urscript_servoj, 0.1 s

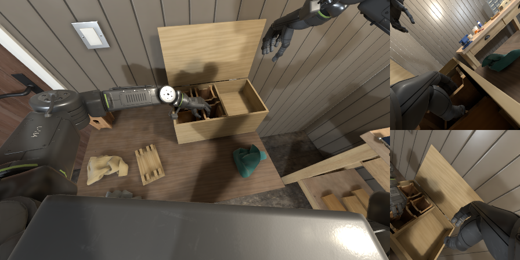R joints 113 56 -90 102 -89 72 -154, 543 -206 402, 0 0 -100, 92 40 0, 30, tips 13 18 104, 17 61 105, 4 61 105, -11 61 102, -23 63 92. L joints 76 35 -98 92 121 -24 -51, 513 -17 133, 7 -35 -93, -18 92 -36, 26, tips 13 -20 104, 20 -58 105, 5 -59 106, -8 -34 56, -18 -32 50. Torso joints 756. Base. Head 3 57. Camera 124 3 612, 54 3 -84, 5 -100 0
servoj([1.9703, 0.9719, -1.5668, 1.7856, -1.5511, 1.2548, -2.6892]) # right
rq_move(159) # right
set_thumb([0.013, 0.018, 0.104]) # right
set_index([0.017, 0.061, 0.105]) # right
set_middle([0.004, 0.061, 0.105]) # right
set_ring([-0.011, 0.061, 0.102]) # right
set_little([-0.023, 0.063, 0.092]) # right
servoj([1.3327, 0.6138, -1.7165, 1.6140, 2.1109, -0.4212, -0.8934]) # left
rq_move(174) # left
set_thumb([0.013, -0.020, 0.104]) # left
set_index([0.020, -0.058, 0.105]) # left
set_middle([0.005, -0.059, 0.106]) # left
set_ring([-0.008, -0.034, 0.056]) # left
set_little([-0.018, -0.032, 0.050]) # left
set_torso([0.756])
set_base([0.000, 0.000, 0.0000])
set_head([0.0513, 1.0017])

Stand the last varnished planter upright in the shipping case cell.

set_little([-0.024, 0.063, 0.092]) # right
servoj([1.3772, 0.6307, -1.7234, 1.6490, 2.1015, -0.4292, -0.8455]) # left
rq_move(172) # left
set_thumb([0.013, -0.020, 0.105]) # left
set_index([0.020, -0.058, 0.106]) # left
set_middle([0.005, -0.059, 0.105]) # left
set_little([-0.018, -0.032, 0.049]) # left
